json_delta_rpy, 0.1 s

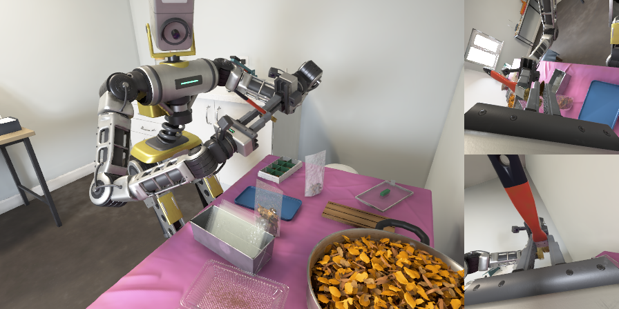R 446 -38 317, 16 92 36, 97 -7 -25, 25. L 417 12 304, -18 -89 -42, -20 45 -87, 9. Base. Camera 845 -591 520, -62 66 -42, 74 67 -4

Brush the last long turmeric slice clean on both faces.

{"right": {"position": {"x": -0.5, "y": 2.0, "z": -3.6}, "grip": 0.14}}
